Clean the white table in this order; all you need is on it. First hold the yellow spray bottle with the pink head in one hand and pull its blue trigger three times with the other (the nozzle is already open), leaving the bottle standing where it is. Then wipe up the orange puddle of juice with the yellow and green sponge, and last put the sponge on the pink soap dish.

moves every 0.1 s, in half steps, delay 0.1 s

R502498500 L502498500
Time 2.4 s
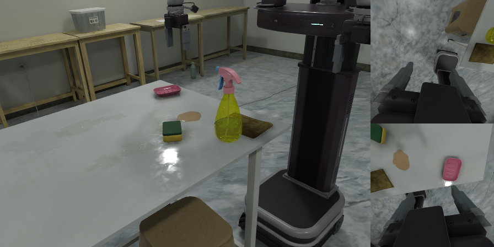C528 R490575559501600500435501576094e531462568 L605569430500600500434500575094e625456467

R505498495498502502500 L497502504498502500500
R510500487495504503500 L491506507494508501500
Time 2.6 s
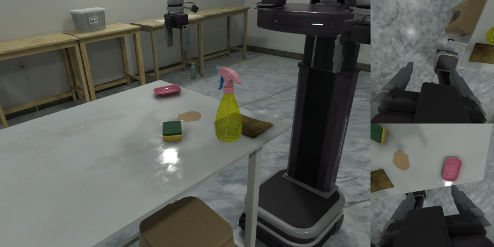C528 R490575559501600500435501576094e531462568 L605569430500600499434500576094e625456467

R520502472493506505500 L480512511490516503500
R530502456491510509500 L472520514485524504500
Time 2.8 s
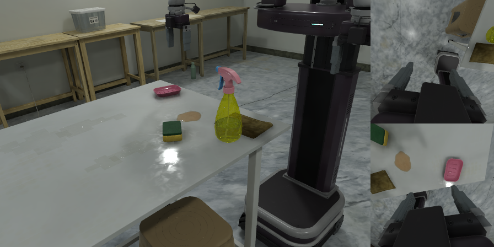C528 R491575557499600498436501577094e532462568 L603570431499600497437502578094e625456467

R538502441488512511500 L463526519483530506500
R543502435486512512500 L457528522481532507500
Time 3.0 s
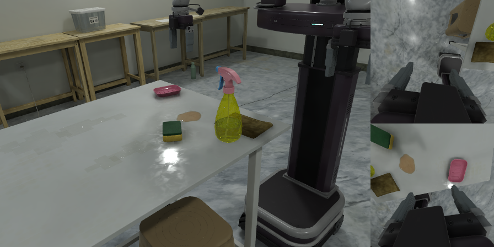C528 R494576551496600495440501580094e534461566 L600572432498600491445506583094e623457468

R550500432486512512500 L454530528482532512500
R552498430488512514500 L450532529484534516500
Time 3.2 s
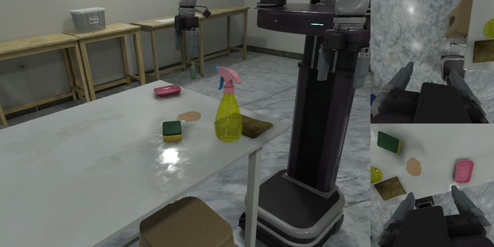C528 R499576545491599491443502582094e537459563 L595575434494599485455510589094e620458470

R554498429488510514500 L448534529485532518500
R559498425488506516500 L445536533489532521500
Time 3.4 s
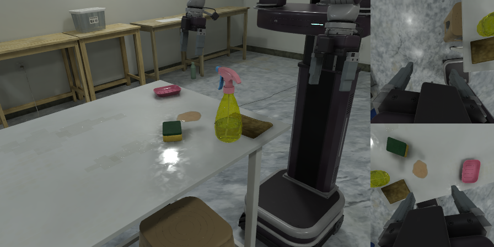C528 R504576537485598488447502585094e541458559 L589579437486597481465513593094e617460471

R561496424489504519500e531498478 L444538537492530525500e453524471
R561494422491502519500e532498476 L442538542496530530500e457534472
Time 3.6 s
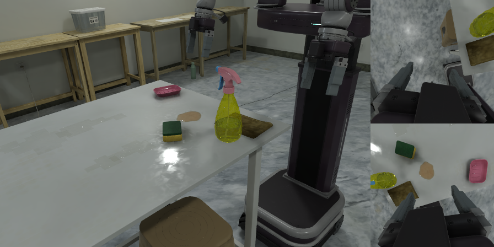C528 R510576530478596485448502586094e545457555 L584583440477595479475515596094e614462470

R562492418491500521500 L442536538498526532500
R562494418491498523500 L442536540499524534500
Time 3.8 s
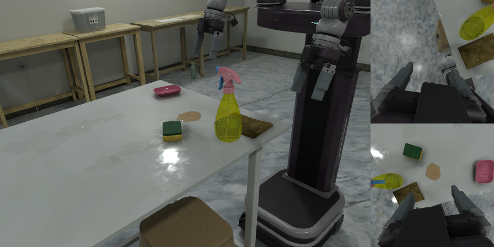C528 R515576522471594483449500586094e550457550 L577587444466592481483514598094e609466467

R559494423489498523500 L444534541503522535500
R555496425487496522500 L444532539505520537500
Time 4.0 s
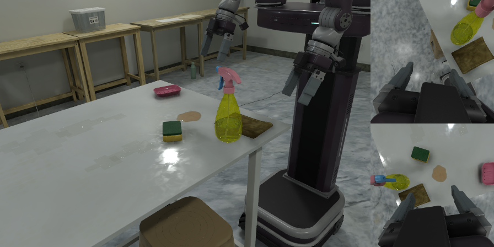C528 R521576514463591480449498586094e555457544 L571591448454587484490513599094e606471465

R551498426487496522500 L446528537507518537500
R546500428487498522500 L449526535507516537500
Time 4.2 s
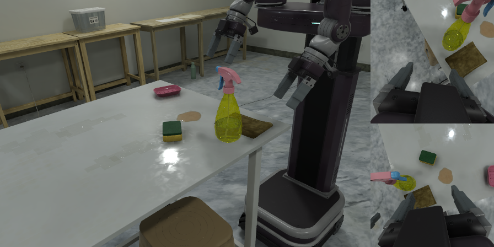C528 R526576506456587476448497585094e561458539 L565594452443581489495510599094e603477463

R544500431485498522500 L449526533509516538500
R539502435485500522500 L449522531509516538500
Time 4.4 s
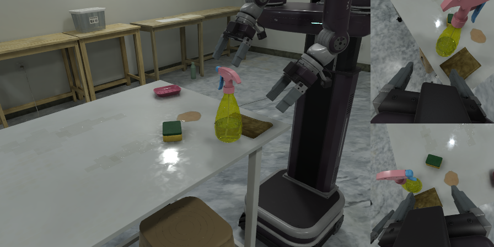C528 R530576499449581473448496585094e566461533 L560597456433574495500507600094e601484461

R533502436483502524500 L453520530509514538500
R529504439483504522500 L456518528509514540500
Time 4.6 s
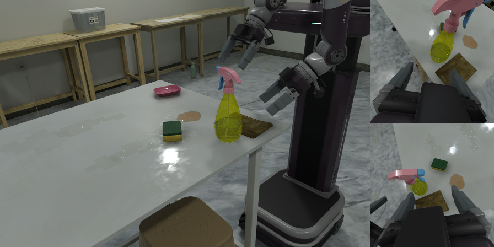C528 R534576492442575469449496586094e572464528 L554600459424565502505504600094e599492458

R524506443483504520500 L456516524509514538500
R519506448483506520500 L459514521507514535500
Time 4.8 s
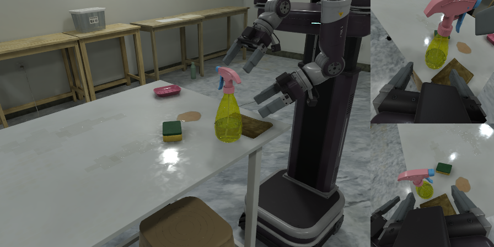C528 R536577486436569466451497587094e576469523 L549602461416554508510501600094e598500457

R516506460484506516500 L467510518506510531500
R512504473488504511500 L478506513505508523500
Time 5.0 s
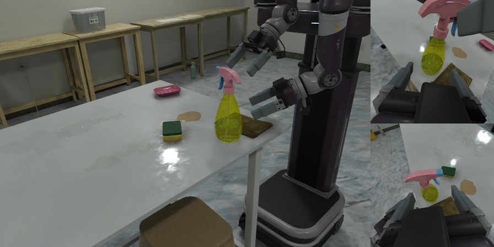C528 R538578480430562464453498588094e580473519 L545603463411543513515500599094e598508456

R506500487493502505500 L489502509502504512500
R503498496
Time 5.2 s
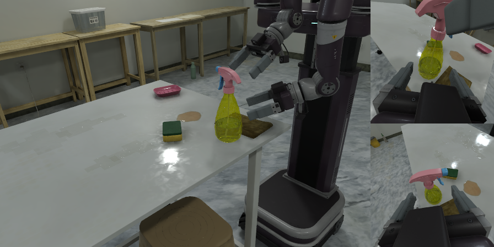C528 R539578478428558463454499589094e583477517 L543604464408537516517499599094e597514456

Re500500482
hold
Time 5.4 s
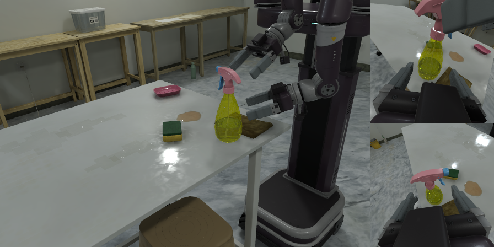C528 R539578477427558463455500589094e583478516 L543604465408536516517499599094e597515456

hold
hold
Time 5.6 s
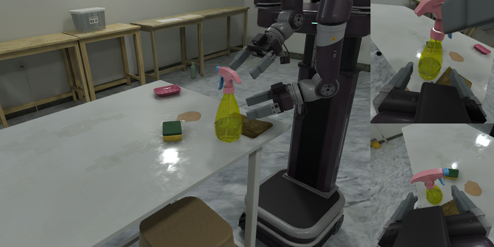C528 R539578477427558463454500589094e583477515 L543604465408536516517499599094e597515456

hold
hold
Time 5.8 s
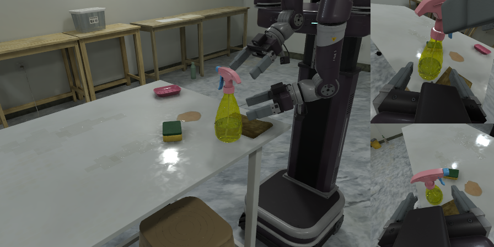C528 R539578477427558463454500589094e583477515 L543604464408536516517499599094e597515456

R499498506 L501498504
hold
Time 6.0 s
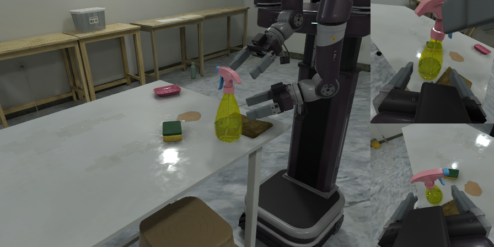C528 R539578477427558463454500589094e583477515 L543604465408536516517499599094e597515456

L499496504
hold
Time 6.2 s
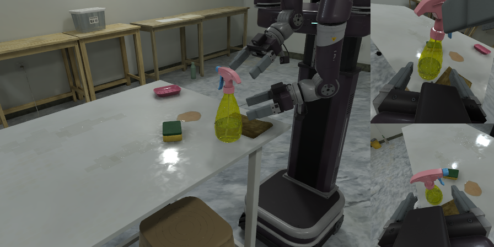C528 R539578477427558463454500589094e583477516 L543604465408536516517499599094e597515456

hold
R490502501 L488500502
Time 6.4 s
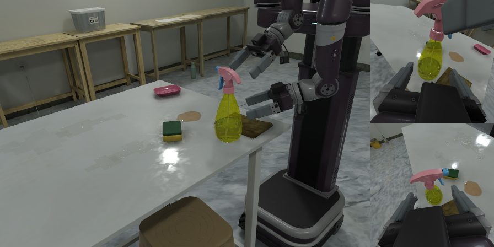C528 R539578477427558463454500589094e583477516 L543604465408536516517499599094e597515456

R476510497500500502496 L469502502
R459522492 L445510505
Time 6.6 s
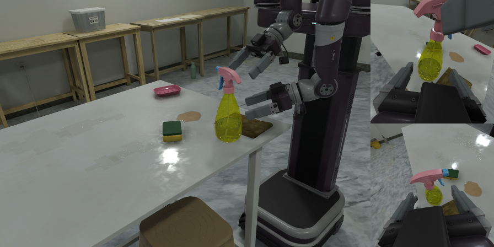C528 R538578477427558463454500589092e583477515 L541604465408536516517499599094e597515456

R451528489 L430516509
R455528490 L434518511
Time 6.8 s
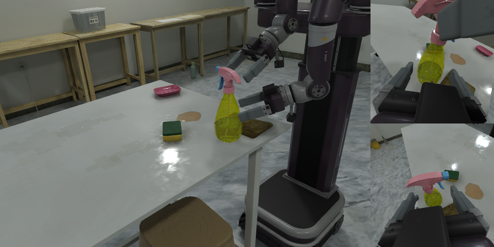C528 R533581476427557463455499589090e579480514 L535605465408536516517499599094e594516459

R465522489 L448516511498500500500
R471518488 L462514509
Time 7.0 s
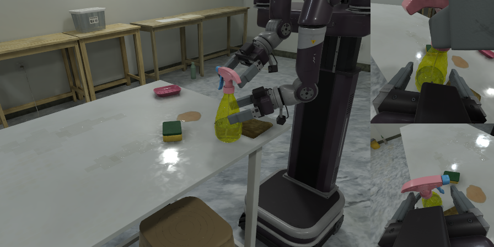C528 R528585475427557463455500589090e576483513 L528608466408536516517499598094e590519462

R475518489 L473508506500500500460
R477516491 L487504504500500500460
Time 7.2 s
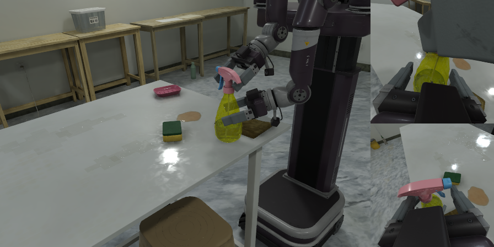C528 R525587473427557463455500589090e573486512 L524609467408536516517500598094e588521464

R481514491 L495500503500500500460
R488508496 L500502502500500500490
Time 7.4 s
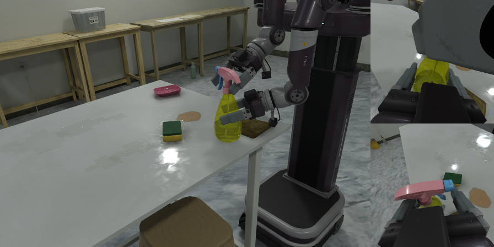C528 R523588472427557463454500589090e571488512 L523609467408535516518500598074e587522465

L500502502500500500490
L500502502498500500490
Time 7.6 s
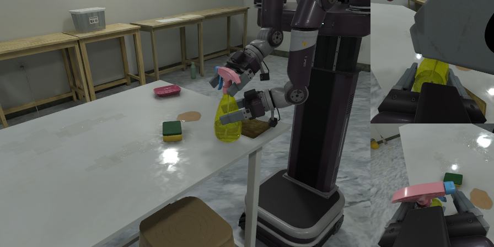C528 R522589471427557463454500589090e570489511 L523609467408535517518499598073e587522465

L500502502498500500490
hold
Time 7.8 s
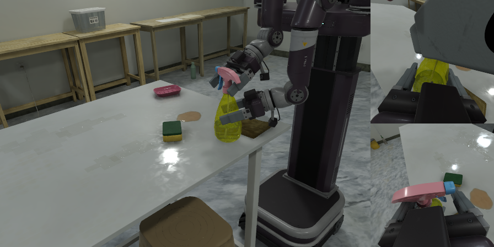C528 R522589472427557463454500589090e570489512 L523609467408535517518500598073e587522465

hold
hold
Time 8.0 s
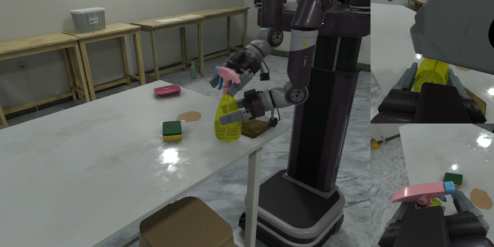C528 R522589472427557463454500589090e570489512 L523609467408535517518499598073e587522465

hold
R505498491
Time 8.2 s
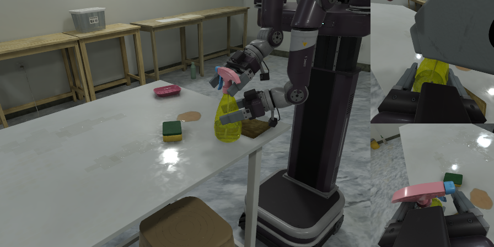C528 R522589472427557463454500589090e570489512 L523609467408535517518499598073e587522465

R511498481500500500460
R510498485500500500460
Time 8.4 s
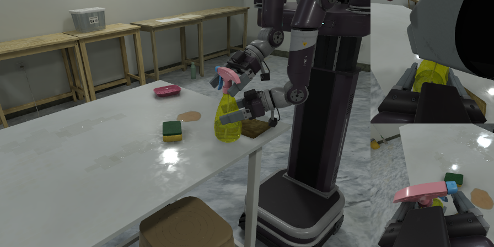C528 R523589470427557463454500589090e570490511 L523609467408535517518500598073e587522465

R505498497500500500460
R502496500498500500485 L499502504
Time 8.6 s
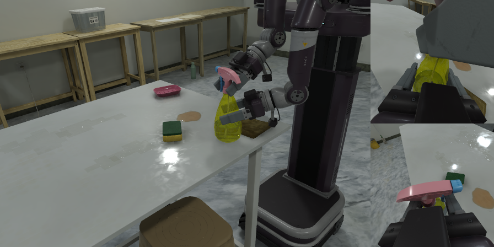C528 R523590469427557463455500589054e571490511 L523609467408535517517499598073e587522465

hold
hold
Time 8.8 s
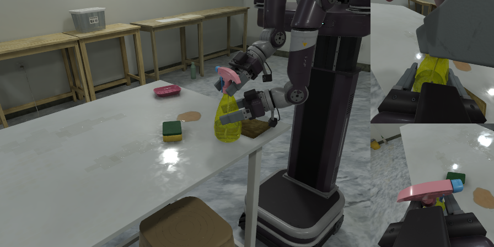C528 R523590469427557462455501589052e571490511 L523609467408535517517499598073e587522465

hold
R497496510
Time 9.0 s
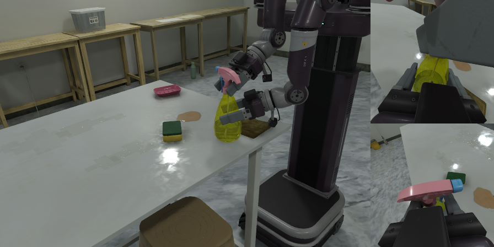C528 R523590469427557462455501589052e571490511 L523609467408535517517499598073e587522465

R494496515502500500533
hold
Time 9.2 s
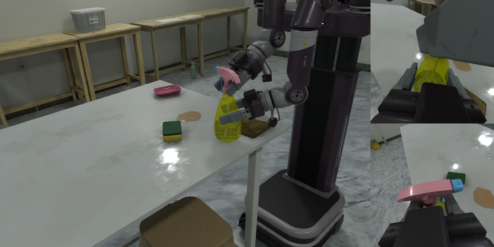C528 R523590469427557462455502589055e571490511 L522609467408535516517500598073e587522465

hold
L502502502500500500500
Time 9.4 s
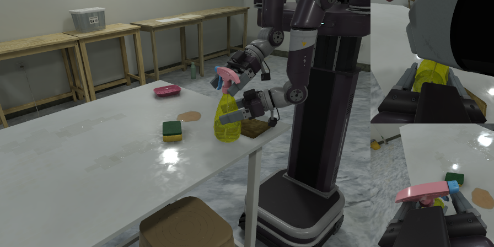C528 R523589470427558462455501589085e570489511 L522609467408535516517500598073e587522465

hold
R503498496
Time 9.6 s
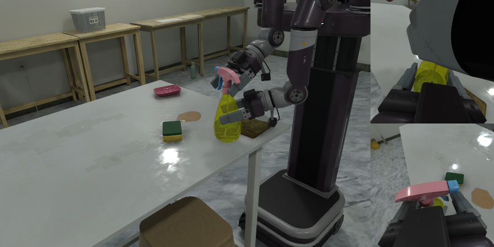C528 R523589470427558463455500589085e570489511 L522609467408536516517500598073e587522465

R507498491500500502460
R507498493500500502460
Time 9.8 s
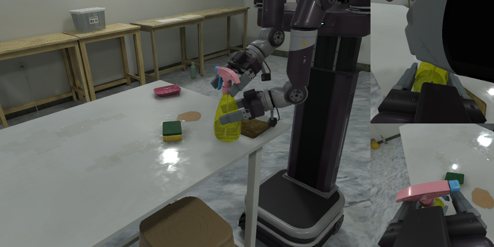C528 R523589470427558463455500589085e571490511 L522609467408536516517500598073e587522465

R503498496500500500461
R500496500 L502502502
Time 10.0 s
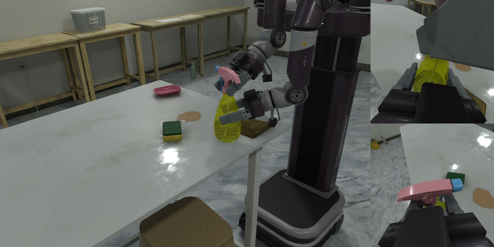C528 R524590469427557463455500589052e571490511 L523609467408535517517499598073e587522465

hold
R497496510
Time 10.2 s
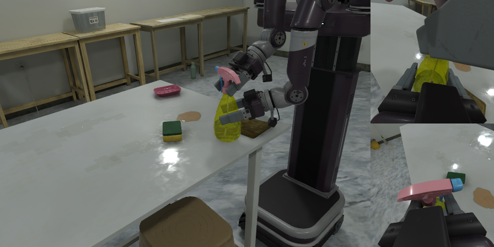C528 R523590469427558462455501589052e571490511 L523609467408535517517499598073e587522465

R494496515502500500533
hold
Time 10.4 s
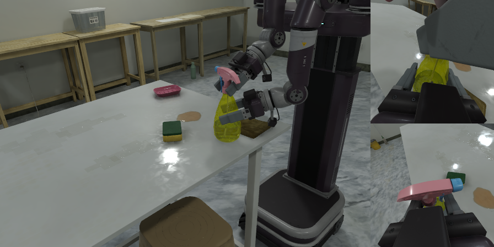C528 R523590469427557462454501589052e571490511 L522609467408535516517499598073e587522465

R499496508
hold
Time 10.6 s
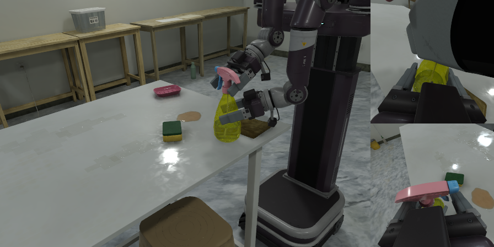C528 R523589470427558463455501589085e570489511 L522609467408535516517500599073e587522465

hold
R505498497
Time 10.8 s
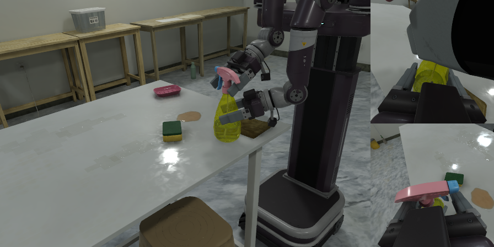C528 R522589470427558463455500589085e570489511 L522609467408535516517500598073e587522465

R507498491500500502460
R507498491500500502460
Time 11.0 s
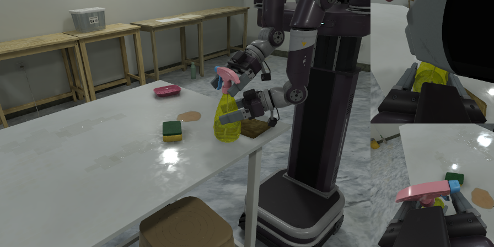C528 R523589470427558463455500589085e571489511 L522609467408535516517500598073e587522465

R505498497500500500462
hold
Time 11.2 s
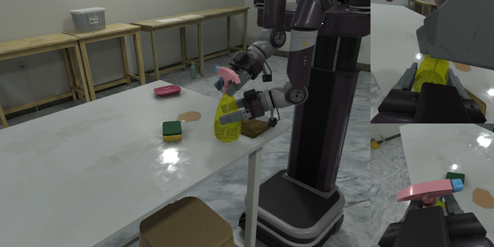C528 R523590469427557463455500589053e571490511 L523609467408535517517499598073e587522465

R499496504
R497496510
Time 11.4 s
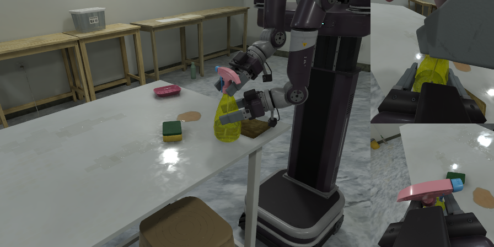C528 R523590469427558463455500589052e571490511 L523609467408535517517499598073e587522465

R494496513500500500533
R494494513502500502500
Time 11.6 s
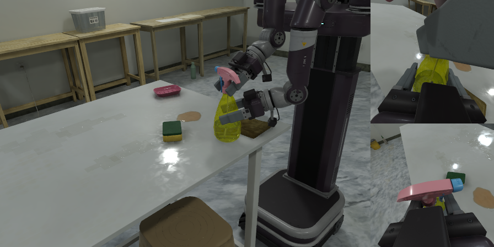C528 R523590469428558462455501589052e571490511 L522609467408535516517499599073e587522465

hold
hold
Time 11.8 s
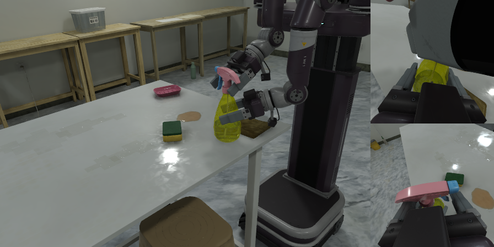C528 R522589470427557462455501589085e570489511 L522609467408535516517500599073e587522465

hold
hold
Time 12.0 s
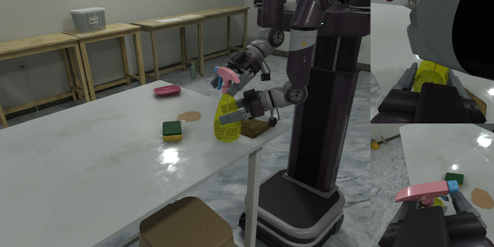C528 R522589470427557463455500589085e570490511 L522609467408535516517500598073e587522465

R513490510500500500505
R528478518500500500509 L504502503500500500521
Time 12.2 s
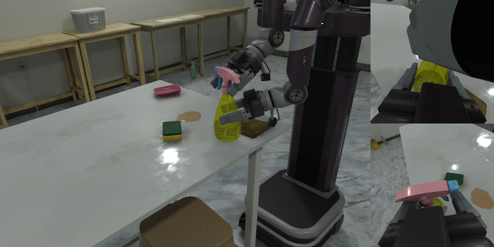C528 R523589471427557463455500589085e570490511 L522609467408535516517500598073e587522465

R546460533
R557450542502500498500 L502498500
